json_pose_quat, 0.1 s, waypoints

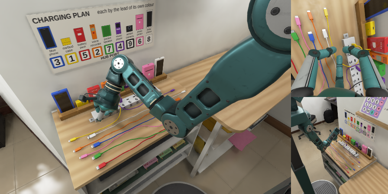R 479 189 98, 37 25 -90, 73 -67 11, 20, tips 0 -18 152, 16 9 152, -16 9 153. Base. Camera 10 283 592, 61 -42 -67, -55 -83 1
{"arm": {"position": [0.479, 0.189, 0.098], "rotation": [0.039, -0.887, -0.401, -0.224], "gripper": 0.020, "thumb": [0.000, -0.018, 0.152], "index": [0.016, 0.009, 0.152], "middle": [-0.016, 0.009, 0.153]}, "base": [0.000, 0.000, 0.000]}

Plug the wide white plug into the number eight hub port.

{"arm": {"position": [0.471, 0.193, 0.087], "rotation": [0.163, -0.931, -0.290, -0.152], "index": [0.016, 0.010, 0.153]}}
